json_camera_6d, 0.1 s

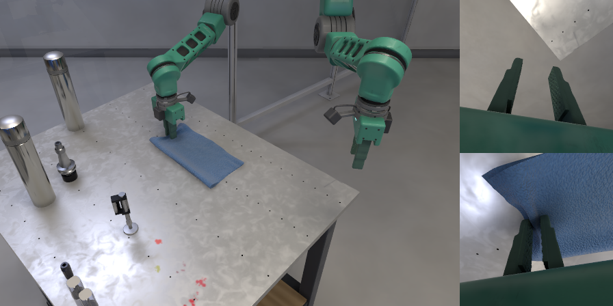R -195 -53 1266, -1 77 64, 69 46 -55, 14. L 290 17 874, 0 77 64, 17 -63 76, 40. Base. Camera 770, 0 -77 -64
{"right": {"position": [-0.195, -0.053, 1.266], "rotation": [0.719, -0.439, 0.538, 0.695, 0.462, -0.551], "gripper": 0.014}, "left": {"position": [0.290, 0.017, 0.874], "rotation": [-0.985, -0.110, 0.131, 0.171, -0.632, 0.756], "gripper": 0.040}, "base": [0.000, 0.000, 0.000]}

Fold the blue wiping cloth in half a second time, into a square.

{"right": {"position": [-0.192, -0.050, 1.271], "rotation": [0.719, -0.443, 0.535, 0.695, 0.458, -0.554], "gripper": 0.008}, "left": {"position": [0.291, 0.016, 0.874], "rotation": [-0.985, -0.110, 0.131, 0.171, -0.632, 0.756], "gripper": 0.040}, "base": [0.000, 0.000, 0.000]}
